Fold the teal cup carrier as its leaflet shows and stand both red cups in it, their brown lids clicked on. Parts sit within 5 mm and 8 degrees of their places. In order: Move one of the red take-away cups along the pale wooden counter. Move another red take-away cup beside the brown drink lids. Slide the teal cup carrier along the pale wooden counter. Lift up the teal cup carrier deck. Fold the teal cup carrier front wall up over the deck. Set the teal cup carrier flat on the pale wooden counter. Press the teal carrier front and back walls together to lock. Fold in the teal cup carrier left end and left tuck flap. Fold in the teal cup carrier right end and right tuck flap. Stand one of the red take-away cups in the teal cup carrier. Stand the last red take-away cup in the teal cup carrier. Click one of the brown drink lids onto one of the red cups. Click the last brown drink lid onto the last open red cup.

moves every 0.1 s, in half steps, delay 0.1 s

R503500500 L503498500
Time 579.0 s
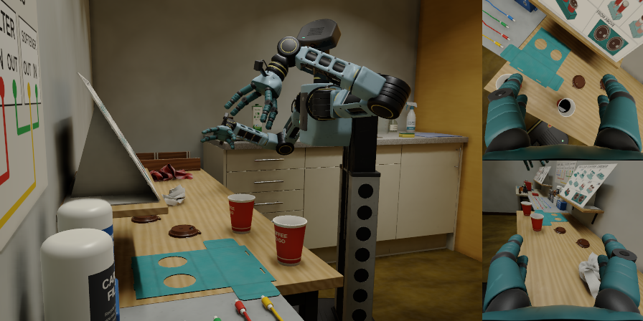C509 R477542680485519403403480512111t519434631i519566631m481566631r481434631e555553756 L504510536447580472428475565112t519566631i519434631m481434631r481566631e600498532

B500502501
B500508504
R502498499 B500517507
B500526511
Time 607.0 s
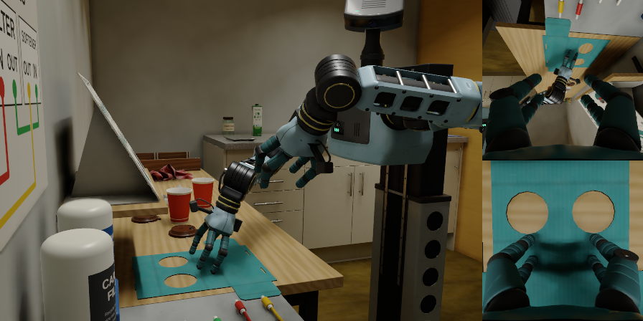C509 R477598494459590488471500596079t519452631i519548632m481548631r481450631e523546574 L517535441468575557409493459061t519539631i519462631m481462631r481538631e610504418

R541506561
R542506566r500503500
R543506563
R537506555m500501500
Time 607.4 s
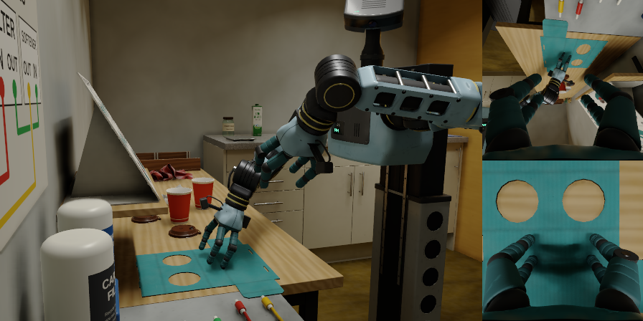C509 R482598503459590488471500596079t519452631i519548632m481547631r481451631e523551584 L517535442468575557409493459061t519539631i519462631m481462631r481538631e610504418

R528506544
R519506528m500501500
R510506517r500502501
hold
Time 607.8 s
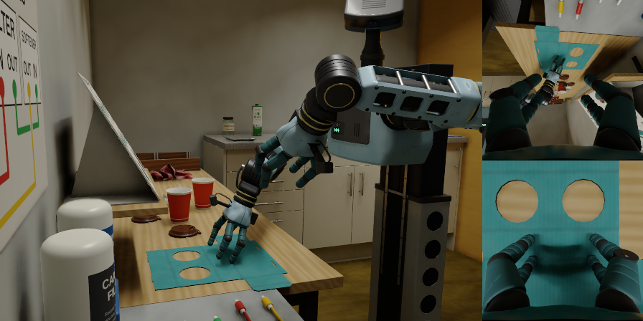C509 R487598510459590488471500596079t519452631i519548632m481547631r481451631e524554591 L517535442468575557409493459061t519539631i519462631m481462631r481538631e610504418

Rm500502500
hold
Rm500503500r500503501
R507506512r500504501
R514506525e500502523
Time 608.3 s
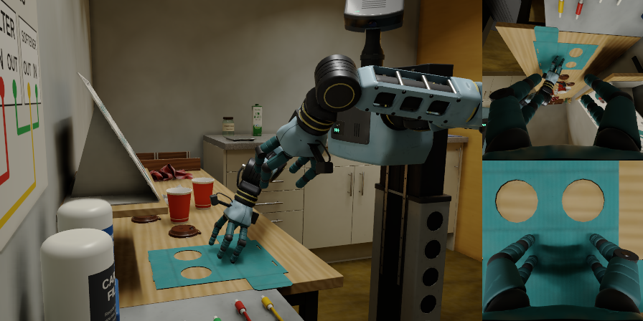C509 R487598510459590488471500596079t519452631i519548632m481547631r481451631e524554592 L517535442468575557409493459061t519539631i519462631m481462631r481538631e610504418

R522506539m500504500e501504537
R529506551r500504500
R531506554
R527506549
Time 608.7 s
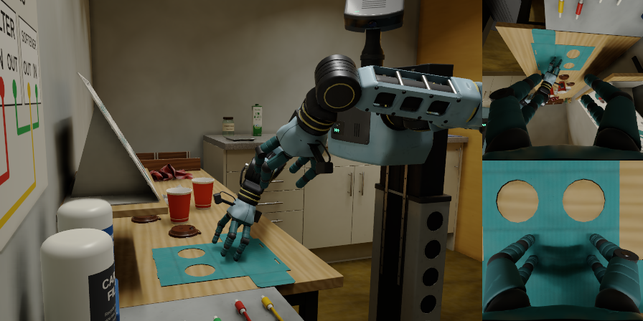C509 R490598515459590488471500596079t519452631i519548632m481548631r481452631e524555597 L517535442468575557409493459061t519539631i519462631m481462631r481538631e610504418

R521500537
R513488523m500501500
R505468514
R502444506m500499500r500501500
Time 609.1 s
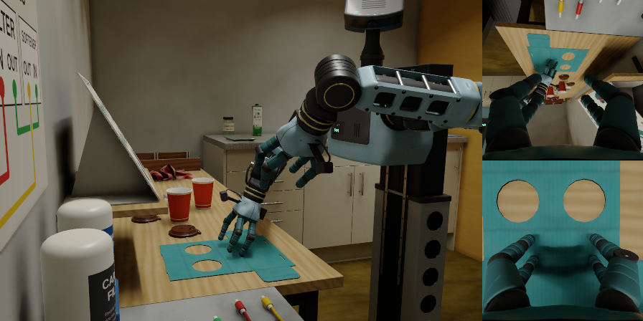C509 R494598521459591488471500596079t519452631i519548632m481550631r481454631e526556603 L517535442468575557409493459061t519539631i519462631m481462631r481538631e610504418

R502440503r500498500
R501458502m500498500
hold
R500492503500500500500
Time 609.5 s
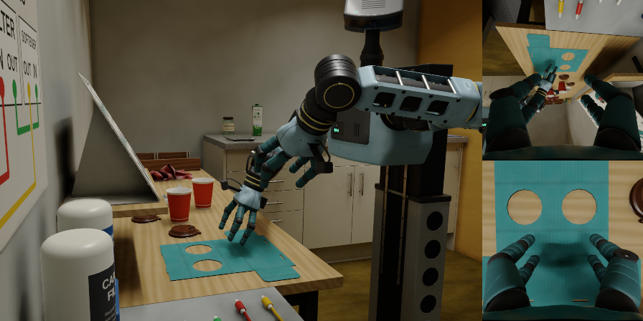C509 R494589521459591488471500596079t519452631i519548632m481549631r481453631e524555603 L517535442468575557409493459061t519539631i519462631m481462631r481538631e610504418

hold
hold
Rr500499500
Rt500497500i500503500m500503500r500497500
Rt500494501i500509500m500508501r500492501
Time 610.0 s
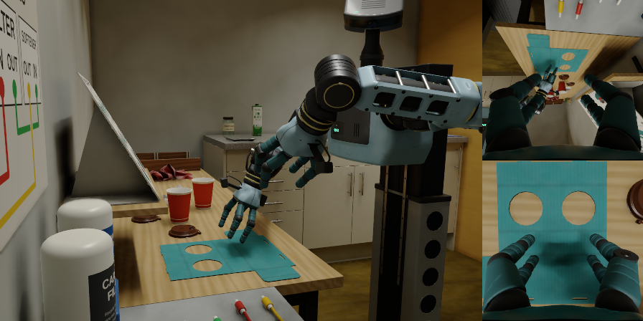C509 R494588521459591488471500596079t519452631i519548632m481548631r481452631e524555603 L517535442468575557409493459061t519539631i519462631m481462631r481538631e610504418

Rt500487501i500513500m500514500r500489501
Rt500487500i500515499m500515499r500488500
Rm500510500r500492500
Rt500494499i500507499m500506499r500492499
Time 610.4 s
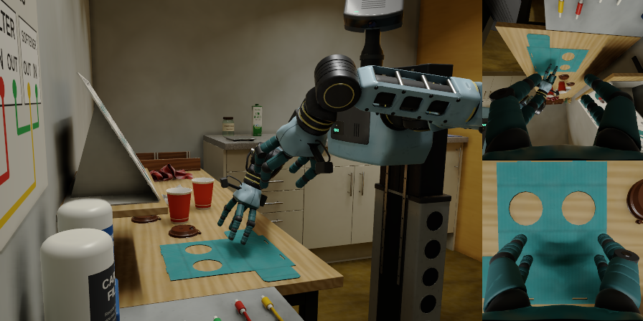C509 R494589521459591488471500596107t519438632i519562631m481562631r481441632e524555603 L517535442468575557409493459061t519539631i519462631m481462631r481538631e610504418

Ri500503500m500502500
hold
R500500503t500505500i500494500m500495500r500504500 L499500506502500499500i500501500m500501500r500499500
R487498510502500493500t500505500i500495500 L486508515514498492500t500495499i500508499m500508499r500492499
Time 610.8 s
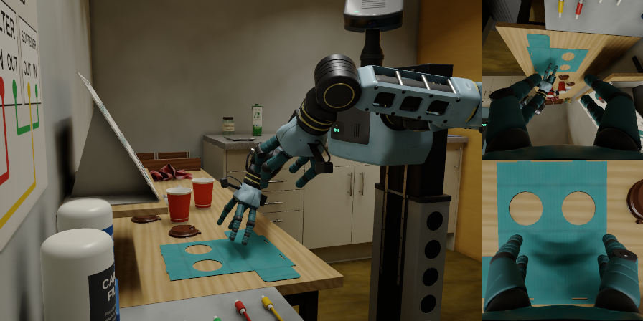C509 R494589521459591488471500596111t519434631i519566631m481566631r481434631e524555603 L517535442468575557409493459061t519539631i519462631m481462631r481538631e610504418

R472498516503500488500t500510500i500490500m500490500r500510500e485484504 L472518529526494485500t500496500i500503500m500503500r500497500
R460498523504500482500t500502501i500497501m500496501r500503501 L459526539536494478500t500491499i500513498m500513498r500487498
R454496525504500479500t500505501i500491502m500491502r500508502 L454530545541494474500t500498500i500501500m500501500r500499500
R455496527504500479500t500509500i500491500m500492500r500508500 L453532548542494473500t500496499i500507499m500507499r500493499
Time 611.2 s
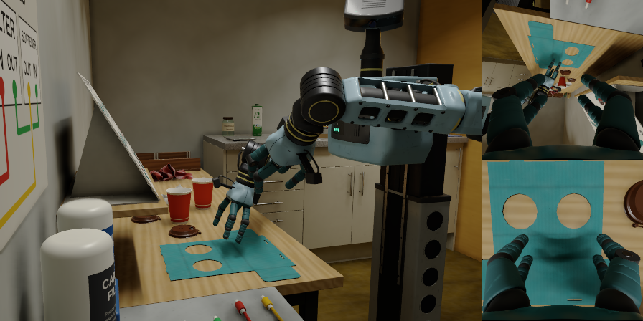C509 R489589524466593490471500596100t519442632i519558632m481558632r481442632e522553603 L512538446473569567410507457047t519532631i519469630m481469630r481531630e605506418

R455496527504500479500t500501500i500498500m500499500r500501500 L455532549541494471500t500500501i500498501m500498501r500502501
R455496527506500481500t500503500i500494500m500494500r500506500 L453530548540494470500
R455496527507500480500t500506499i500495499m500495499r500504499 L453530548540496470500i500500501m500500501r500500501e422528519
R455498527507500480500t500509499i500491499m500492499r500508499 L452530549539498468500t500496499i500507499m500507499r500493499e419530526
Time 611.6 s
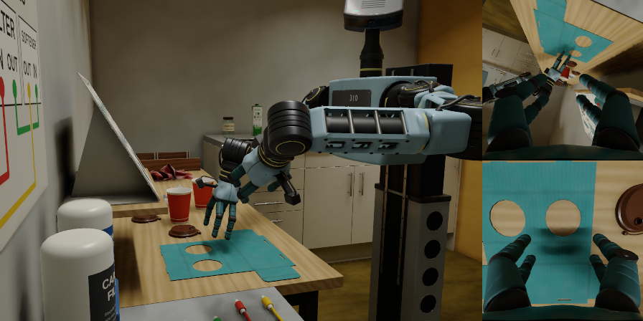C509 R482588528477597493471500596088t519447632i519551632m481551632r481448633e520550603 L505543453481555582414531459046t519532631i519469631m481469631r481531631e593511419

R455500527504502479500t500509496i500492494m500492494r500507497 L453528551539500468500t500496500i500503500m500503500r500497500
R455502527504502479500t500511487i500490487m500490488r500509490 L454526552537502467500t500492499i500511498m500511498r500489498
R455508527506502481500t500517482i500484482m500484482r500513485 L454526555536502468500t500499500i500499500m500499500r500501500
R454528525507500480500t500514484i500486484m500486484r500515483 L450522563531502469500t500501500
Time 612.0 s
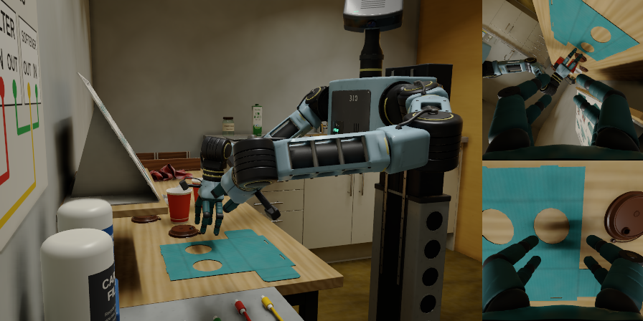C509 R474589532489599496472500596062t519461624i519539625m481540625r481458627e517547601 L497547461490538592422555469033t519526631i519476630m481476630r481524630e579516424

R454544525507500480500t500509490i500490489m500489488r500513486 L448518567527502472500i500495501m500495501r500505501
R466540521504500485500i500496495m500496495r500505494 L463512553518502481500
Ri500498498m500498498r500503496 L480506533
Rt500502499i500498499m500498499r500502499
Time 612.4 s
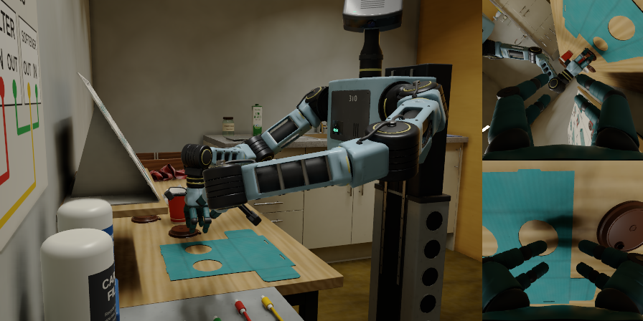C509 R468595535500600500472500596037t519474611i519527611m481527611r481472613e514544596 L489550470496525597431569480039t519528631i519473631m481473631r481527631e566521432

Rt500504499i500495498m500494498r500506498
Rt500499500i500500499m500500499r500501499
Rt500498501i500501500m500501500
R501514502
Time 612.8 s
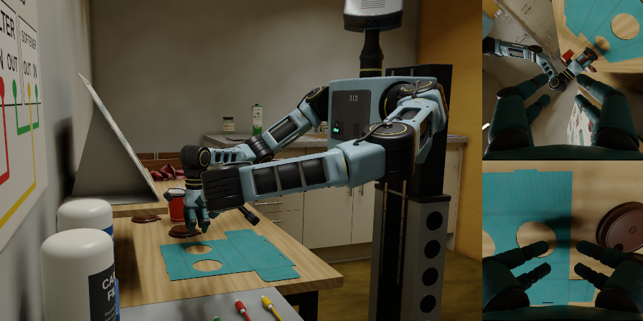C509 R467595535500600500472500596033t519475610i519525610m481525610r481475611e514544596 L489550471496524597431570480039t519528631i519472631m481472631r481528631e565522433

R501538502
R501554502
R501554502
R501542502
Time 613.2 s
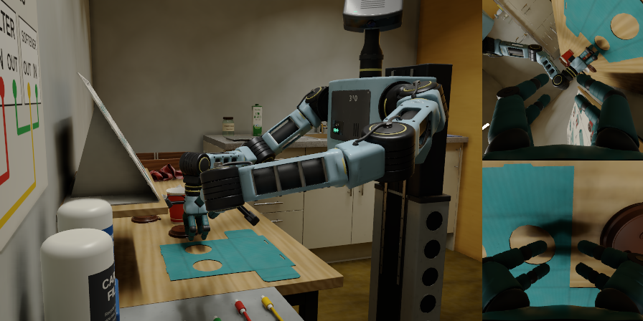C509 R467601535500600500472500596036t519473611i519526611m481526611r481474611e515545595 L489550471496524597431570480039t519528631i519472631m481472631r481528631e565522433

R501528502
R501516502
hold
hold
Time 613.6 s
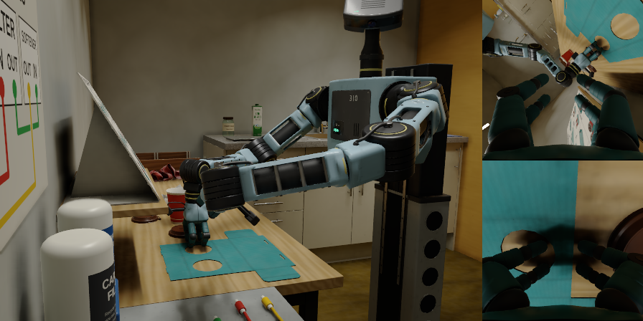C509 R467605535500600500472500596036t519474611i519526611m481526610r481474610e516546594 L489550471496524597431570480039t519528631i519472631m481472631r481528631e565522433

hold
Rt500503499i500496499m500496499r500504499
hold
Rt500504499
Rt500504499i500495499m500495499r500505499 L501498502
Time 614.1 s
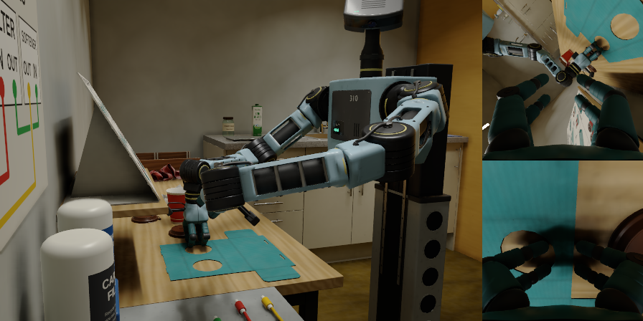C509 R467605535500600500472500596031t519476610i519523609m481523609r481477609e516546594 L489550471496524597431570480039t519528631i519472631m481472631r481528631e565522433

Rt500505500i500495500m500495500r500505500
Rt500505500i500495500m500495500r500505500
Rt500505500i500495500m500495500r500505500
Rt500503500i500501500m500501500r500499500
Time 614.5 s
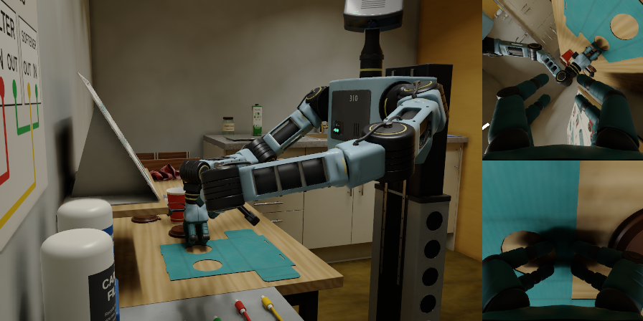C509 R467606535500600500472500596022t519481609i519519609m481519609r481480609e516546594 L489550471496524597431570480039t519528631i519472631m481472631r481528631e565522433

Rt500502498i500497498m500497498r500503498
Rt500504497i500494497m500494497r500506496
Rt500505496i500491495m500492495r500509495
Ri500492496m500492496
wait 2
R502492506500500503500
R502478506499500508500
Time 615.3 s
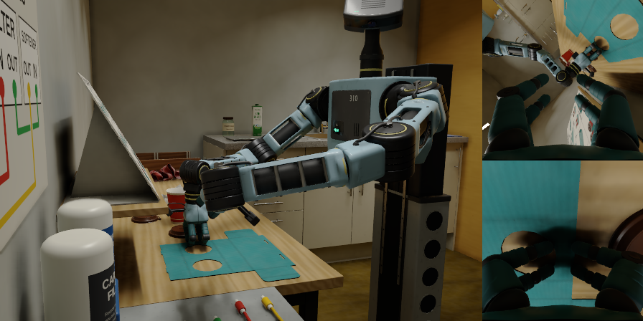C509 R467606535500600500472500596021t519481609i519518608m481518608r481481609e516546594 L489550471496524597431570480039t519528631i519472631m481472631r481528631e565522433

R504462505495500514500e499498531
R505452504493500520500e499500538
R508444504492500526500e502502546
R511438504491500532500 L502498503
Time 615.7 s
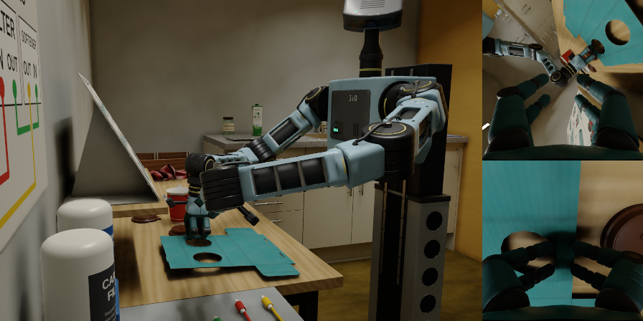C509 R467600535491600498472500596021t519482609i519519608m481519608r481481609e516547599 L489550471496524597431570480039t519528631i519472631m481472631r481528631e565522433

R516428505489500536500
R522420506489500541500
R529416508487500545500
R536414511487500545500
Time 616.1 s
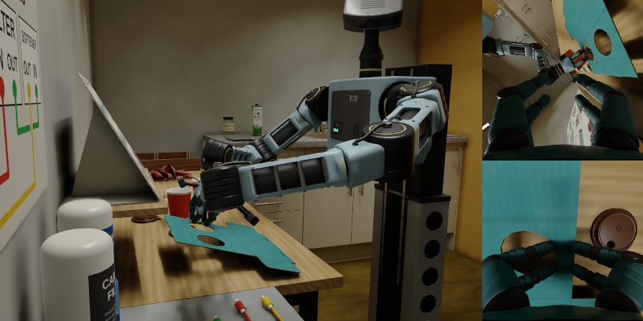C509 R469588536471595492472500596021t519482609i519519608m481519609r481481609e518548608 L489550471496524597431570480039t519528631i519472631m481472631r481528631e565522433

R542416513485500546500e516498558
R548416514486500548500
R555420516486500551500
R556426515486500548500
